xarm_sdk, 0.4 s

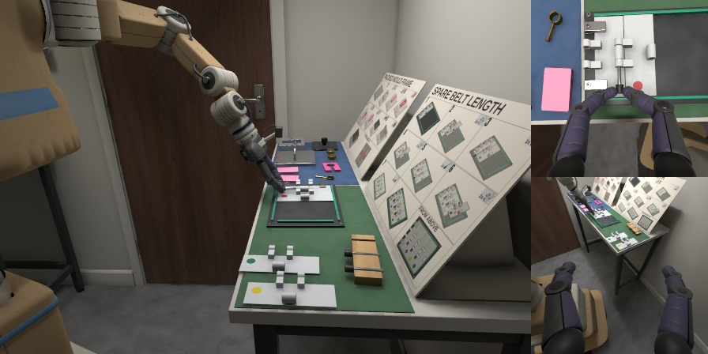R 313 -99 242, 27 85 -46, 96 -29 4, 126, tips 0 -74 146, 0 74 147. L 306 571 26, 47 17 -87, 33 -94 0, 7, tips 0 12 145, 0 -11 147. Camera 623 -168 347, -41 84 -34, 91 42 -6
right.set_servo_cartesian([313.3, -98.8, 242.2, 175.5, -62.8, 77.1])
right.set_gripper_position(850)
right.move_thumb(0.0, -74.4, 146.1)
right.move_index(0.0, 73.6, 146.7)
left.set_servo_cartesian([306.0, 570.6, 26.0, -179.8, -29.7, 19.2])
left.set_gripper_position(46)
left.move_thumb(0.0, 12.4, 145.5)
left.move_index(0.0, -11.0, 146.6)

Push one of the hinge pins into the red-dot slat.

right.set_servo_cartesian([313.1, -99.2, 242.3, 175.6, -62.9, 77.1])
left.set_servo_cartesian([326.5, 577.0, 24.4, -179.9, -31.3, 19.1])
left.set_gripper_position(0)
left.move_thumb(0.0, 7.6, 144.4)
left.move_index(0.0, -4.7, 144.3)
